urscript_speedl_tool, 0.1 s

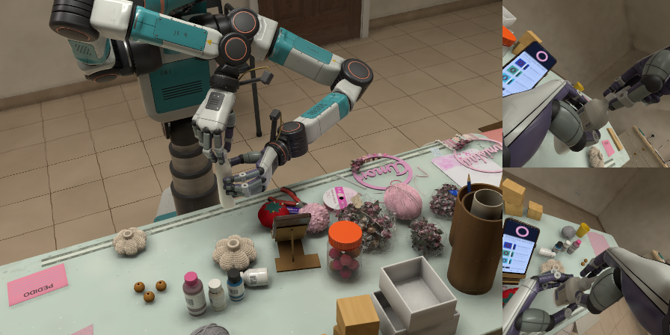R -115 653 960, -2 100 1, -44 0 -90, 28, tips 15 27 122, 24 70 123, 6 69 123, -9 31 78, -18 32 70. L -113 714 959, -97 0 -25, -25 0 97, 46, tips 15 -15 122, 21 -76 123, 4 -76 123, -13 -77 120, -27 -73 107. Camera 876, -5 59 81, 100 8 0

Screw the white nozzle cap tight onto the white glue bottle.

speedl(in_tool([0.000, -0.002, 0.000, 0.00, 0.00, 0.00]), a=5) # right
rq_move(180) # right
set_thumb([0.000, 0.000, 0.000]) # right
set_index([0.000, -0.023, 0.000]) # right
set_middle([0.000, -0.015, 0.000]) # right
set_ring([0.000, 0.000, 0.000]) # right
set_little([0.000, 0.000, 0.000]) # right
speedl(in_tool([0.000, 0.002, -0.002, 0.00, 0.00, 0.00]), a=5) # left
rq_move(169) # left
set_thumb([0.000, 0.000, 0.000]) # left
set_index([0.000, 0.000, 0.000]) # left
set_middle([0.000, 0.000, 0.000]) # left
set_ring([0.000, 0.000, 0.000]) # left
set_little([0.000, 0.000, 0.000]) # left
